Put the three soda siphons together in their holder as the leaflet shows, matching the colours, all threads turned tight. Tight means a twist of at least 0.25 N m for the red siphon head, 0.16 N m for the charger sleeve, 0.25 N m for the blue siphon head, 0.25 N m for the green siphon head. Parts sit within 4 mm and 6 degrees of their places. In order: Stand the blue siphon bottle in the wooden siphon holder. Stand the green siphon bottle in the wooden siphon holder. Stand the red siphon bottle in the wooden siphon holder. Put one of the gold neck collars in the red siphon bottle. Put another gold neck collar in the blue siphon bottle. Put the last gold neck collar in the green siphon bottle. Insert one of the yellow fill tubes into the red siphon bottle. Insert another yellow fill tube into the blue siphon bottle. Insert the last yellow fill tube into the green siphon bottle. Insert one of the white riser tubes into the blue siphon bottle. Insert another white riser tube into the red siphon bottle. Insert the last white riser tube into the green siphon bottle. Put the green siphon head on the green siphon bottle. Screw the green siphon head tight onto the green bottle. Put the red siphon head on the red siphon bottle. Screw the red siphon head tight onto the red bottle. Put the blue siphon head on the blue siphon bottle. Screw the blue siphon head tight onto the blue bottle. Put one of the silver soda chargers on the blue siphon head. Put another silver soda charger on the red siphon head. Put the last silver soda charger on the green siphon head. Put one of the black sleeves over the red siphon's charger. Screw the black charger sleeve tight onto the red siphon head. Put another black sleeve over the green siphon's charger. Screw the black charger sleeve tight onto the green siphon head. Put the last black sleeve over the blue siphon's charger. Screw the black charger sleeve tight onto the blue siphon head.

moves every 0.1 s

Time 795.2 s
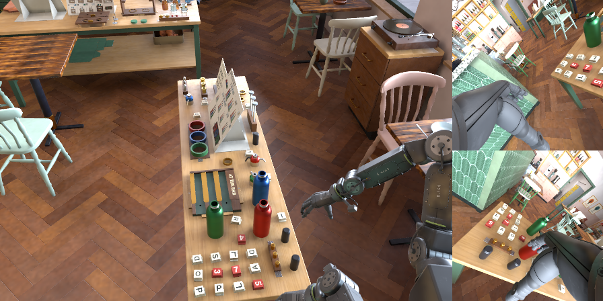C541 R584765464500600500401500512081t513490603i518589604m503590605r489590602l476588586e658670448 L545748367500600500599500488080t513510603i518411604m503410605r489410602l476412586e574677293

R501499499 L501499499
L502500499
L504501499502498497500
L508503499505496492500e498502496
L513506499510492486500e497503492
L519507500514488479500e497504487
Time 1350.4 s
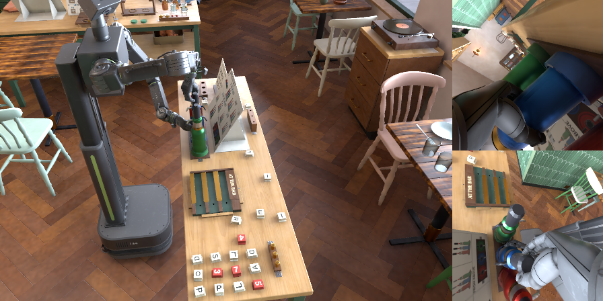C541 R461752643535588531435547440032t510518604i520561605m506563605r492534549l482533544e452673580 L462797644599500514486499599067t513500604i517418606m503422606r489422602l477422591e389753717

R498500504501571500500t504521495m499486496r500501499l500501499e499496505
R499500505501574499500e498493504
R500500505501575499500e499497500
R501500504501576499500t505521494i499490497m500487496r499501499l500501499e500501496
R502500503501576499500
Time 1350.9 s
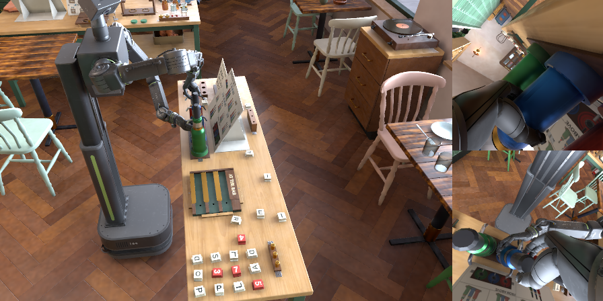C541 R461753644545588487415547523031t511518604i520561605m505562605r492535548l482535543e451672581 L462797644599500514486499599067t513500604i517418606m503422606r489422602l477422591e389754717

R502500502501576499500e501503492
R503500502501576499500
R503500501501576499500e501503490 Lt500476500i501503501l502505502
R504500500501576499500
R504500499501576499500
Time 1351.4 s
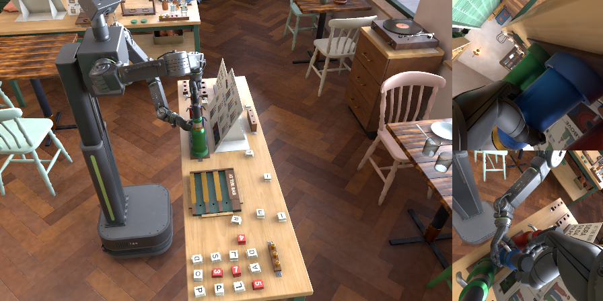C541 R462753644512588455477547585031t512519604i520562605m505562605r491535548l482535543e452673578 L462797644599500514486500599068t512500605i517416606m503422606r489421602l477423591e389753717

R504500499500576499500
R503500498500576500500e497489497
R503500497500576500500
R502500496500576500500
R501500496500576500500e498493500
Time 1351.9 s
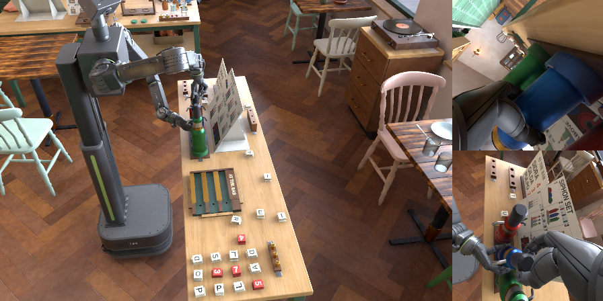C541 R462753643468589467562546564031t512519604i521562605m505562605r491535548l482535543e450668577 L462797644599500514486500599068t512500605i517417606m503422606r489421602l477423591e389754717

R500500496500576500500e499497499
R500500496500576500500e499497501
R499500496500576501500e500499503
R498500496500576501500e501503501
R497500496500576501500
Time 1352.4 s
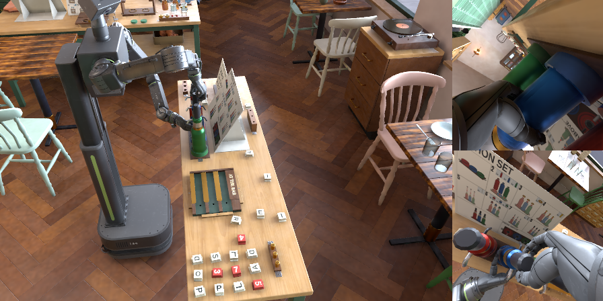C541 R461753643455589512586546480031t512519604i521562605m505562605r491535548l482535543e450667577 L462797644599500514486500599068t512500605i517417606m503422606r489421602l477423591e389753717

R496500496500576501500
R495500497500575501500
R495500498500569501500e500500509
R496500499500560501500t503515497i498491499m500490497r500501499e500499509 Lt502476499i499504501l500505502
R497500500501541501500t501505499i499497499m500496499r500501500e500499507
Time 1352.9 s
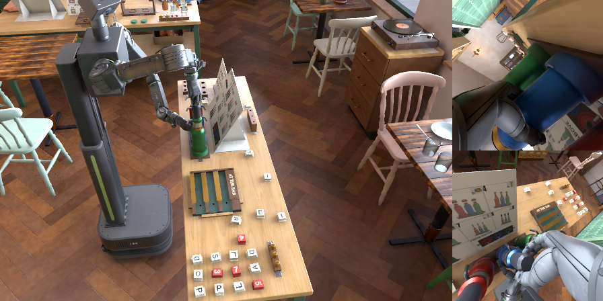C541 R461753643483589543535546419032t513518604i520562605m505562605r491536547l482535543e450667579 L462797644599500514486500599068t512500605i517417606m503422606r489421602l477423591e389754717

R498500500501523501500t500499500i500501500m500501500r500499500
Rt500499500i500501500m500502500r500499500
Rt500499500i500502500m500503500
Rt500499500i500502500m500503500
Rt501497500i500504500m500504500
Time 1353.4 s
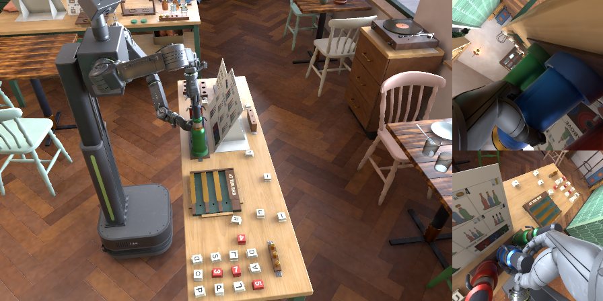C541 R461753643488588546524547415038t512515604i521565605m505566605r492535547l482535543e450666580 L462797644599500514486500599068t513500605i517417606m503422606r489422602l476423591e389753717

Rt501497500i500503500m500502500 Lt501476499l502504501
Ri500501500
Rt500498500r500500503l500498502
R499500500500498500500r500499503l500498505
R500500500500486500500r500499506
R501500500500471500500l500500502
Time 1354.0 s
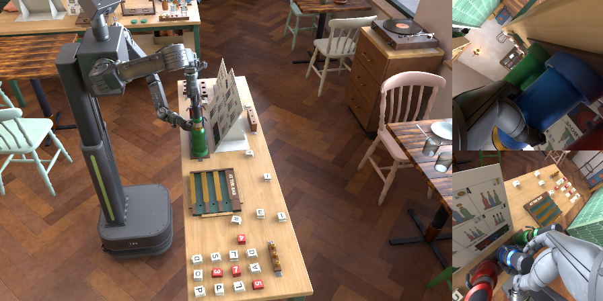C541 R461753643486588545527547416043t512512604i521567605m505567605r492534551l482533547e450667580 L462797644599500514486500599068t513500605i517417606m503422606r489422602l477423591e389753717

R502499500500455500500i499500500l501500501
R502499501500444499500r500500502l501500501e501504493
R502499502500437499500
R502499503499434499500l500500502
R501499503499433499500r500500501e501505494
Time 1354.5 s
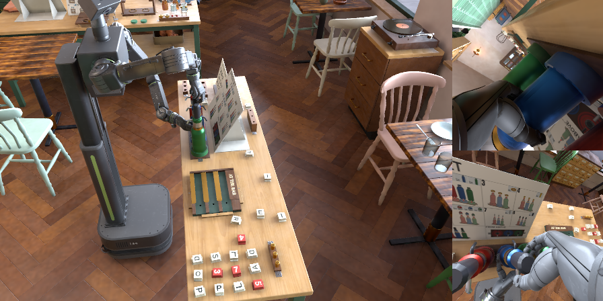C541 R461753643460588524576547455043t512512604i520567605m505567605r492534555l482533549e450668577 L462797644599500514486500599068t513500604i517417606m503422606r489422602l477423591e389753717

R501500503499432499500
R500500503500432500500
R499500503500433500500e502509496
R499499503500439500500
R498500502500447499500
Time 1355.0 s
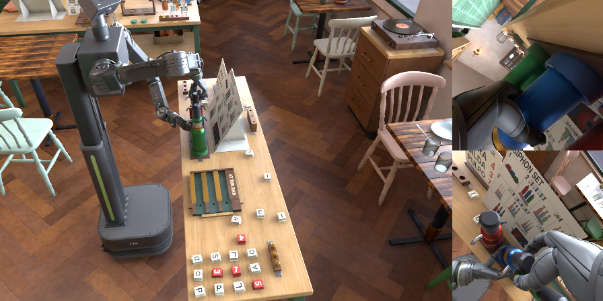C541 R461753643456588483582547532043t512512604i520567605m505567605r492533556l482533550e451671575 L462797644599500514486500599068t513500604i517417606m503422606r489422602l477423591e389754717

R499500502500464499500
R499499501500480500500
R499499500500491500500
hold
hold
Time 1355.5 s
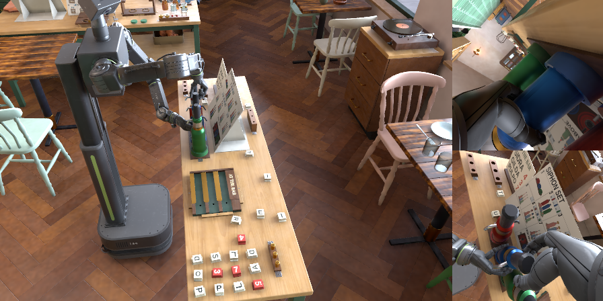C541 R461753643464589470568547556043t512512604i520567605m505567605r492533556l482533550e451673574 L462797644599500514486500599068t513500604i517417606m503422606r489422602l477423591e389754717

R499500500
Rt500503500i500497500m500497500 Lt500472498i501507501m501508499r500505501
Rt500505500i500495500m500495500 Lt501467497i501509502m501510499r500506501
R499500501m500495500 Ll501505501
Rt500504500i500501500m500495500 Lt501467496r500505500
R499500501500503500500t500499500i501500500m500499500
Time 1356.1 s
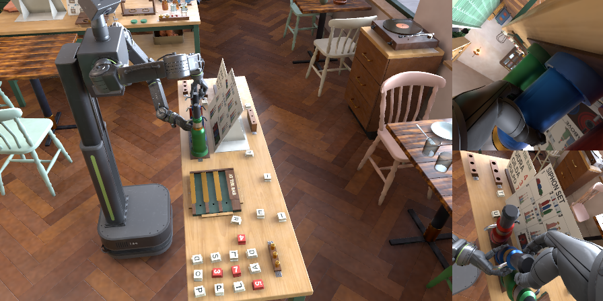C541 R462753644465589470568546556036t512516604i520565605m505563606r492533556l482533550e451673575 L462797644599500514486500599067t513500604i518418606m503423606r489422603l477423591e389754717

R500500499500517500500t501510498i500494499m500495498r500500499l500500499 Lt501466496
R500500498500535500500t502522495i499488498m500489496r500500497l501500498e499494502
R500499497501554500500t502518496i499491498m500491497
R500499496501566500500t502518496i499491499m500489497l501500498e497487505
R499500496500567500500t502520494i499489498m500487496r500500498l501500498
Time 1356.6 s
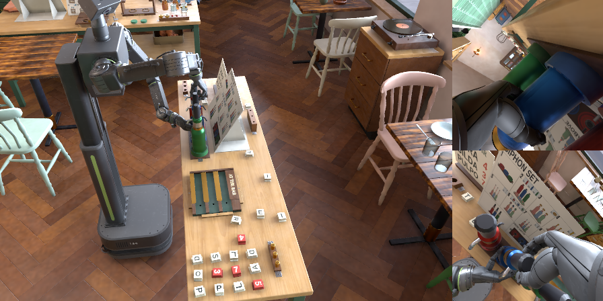C541 R462753644454589495588546510032t512518604i520563605m505563605r492533553l483533547e451671575 L462797644599500514486500599067t513500604i517418606m503423606r489422602l477423591e389753717

R499500496500561501500t503523493i498488497m499486495r500500498
R499500498500543501500t504526492i498486497m499484495r500500498l500500498
Rt504527491r500500498l500500498
Rr500500498
Rr500500498l500501498
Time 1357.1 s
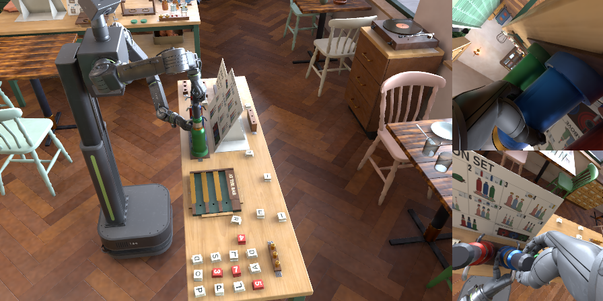C541 R462753644457589516584546470031t512519604i520562605m505563605r492533550l482533545e450669577 L462797644599500514486500599067t513500604i517418606m503423606r489422602l477423591e389754717

R499500500500501501500
hold
Rr500501499l500501499
R498500500500502501500
R498500499500511501500
R498500499501521501500
R498500498501529502500r499501499l500501500e500499503
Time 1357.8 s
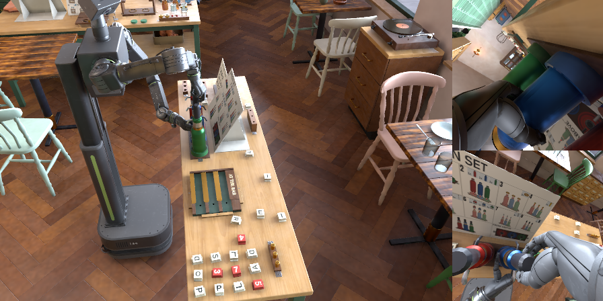C541 R462753644460589520581545462031t511519604i520562605m505563605r492534548l482535543e450668577 L462797644599500514486500599067t513500604i517418606m503423606r489422602l477423591e389754717

R498500498501531502500
R498500499500524502500
hold
Rt509527491m499483494r500501500
Li499508501l502504501
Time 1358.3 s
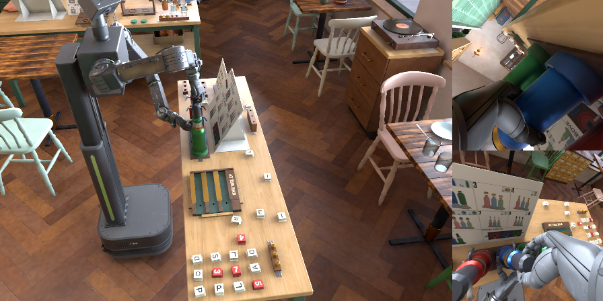C541 R462753644467589530567545441031t508519604i520562605m506564605r491535547l482535543e450668579 L462797644599500513487500599067t513500604i517418606m503423606r489422602l477423591e389753717

hold
R498500500501501501500
Rt510527491m498482494
hold
R499500499
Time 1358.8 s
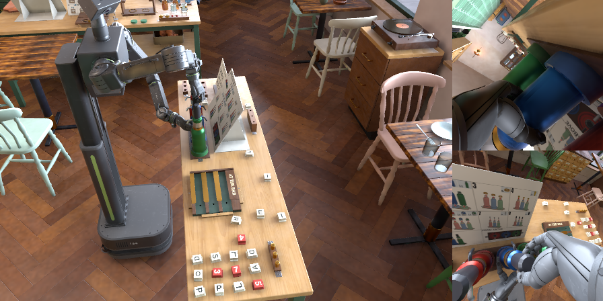C541 R462753644467589531567545441031t510519604i520562605m506564605r491536547l482535543e450667579 L462797644599499513487500599066t513500604i517420607m503422606r489422602l477423591e389753717

R499500499501502502500
R499500499501507502500t510527490
R498500499501513502500
R498500499501517502500
R498500500501519502500
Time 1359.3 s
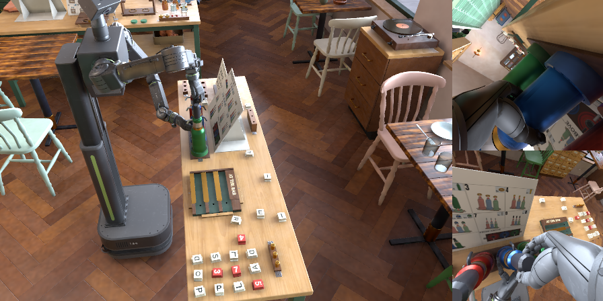C541 R462753644470589535560546435031t511519604i520562605m506564605r491536547l482535543e450667578 L462797644599499513487500599066t513500604i517420607m503422606r489422602l477423591e389753717

R498500500
R498500500500509502500
Rt511528490
hold
hold
